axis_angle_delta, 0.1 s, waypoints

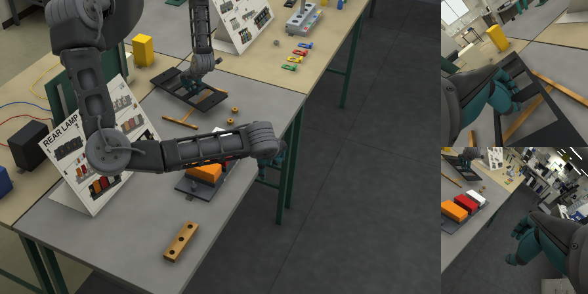R 503 -211 290, 0 0 -100, 26 97 0, 44, tips 15 17 124, 24 75 125, 6 77 125, -10 40 66. L 124 433 48, 7 7 -100, 82 -57 2, 21, tips 15 -28 124, 24 -64 126, 5 -64 125, -10 -40 61. Base. Camera 587 -1223 1280, -15 73 -67, 98 20 0

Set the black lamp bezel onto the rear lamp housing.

right position: 0.0 0.0 0.0; gripper: 4.4; thumb: 0.0 0.0 0.0; index: 0.0 0.0 0.0; ring: 0.0 0.0 0.0
left position: 2.4 -1.5 3.0; rotation: 0.00 0.01 1.00 4.5; gripper: 0.6; thumb: 0.4 -3.2 -1.4; index: -0.3 1.9 -0.7; middle: 0.0 1.7 -0.8; ring: 0.0 -0.1 -0.2
base: 0.1 0.0 0.0
